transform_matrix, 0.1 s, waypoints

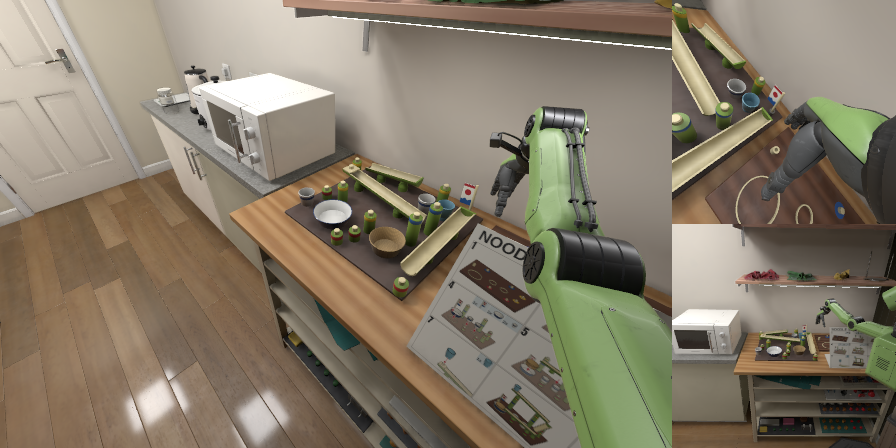R 756 -241 200, -15 5 -99, 97 -19 -16, 96, tips 15 -12 123, 21 106 124, 4 106 125, -13 107 122. Base. Head 13 41. Camera 133 18 600, 74 17 -65, 22 -98 0
matrix: 0.197 0.969 -0.149 0.756 0.980 -0.192 0.047 -0.241 0.017 -0.156 -0.988 0.200; gripper: 0.096; thumb: 0.015 -0.012 0.123; index: 0.021 0.106 0.124; middle: 0.004 0.106 0.125; ring: -0.013 0.107 0.122
base: 0.000 0.000 0.000
head: 0.224 0.710

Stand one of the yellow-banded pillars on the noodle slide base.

matrix: 0.200 0.968 -0.148 0.755 0.980 -0.196 0.042 -0.239 0.012 -0.154 -0.988 0.200
base: 0.004 0.000 0.114
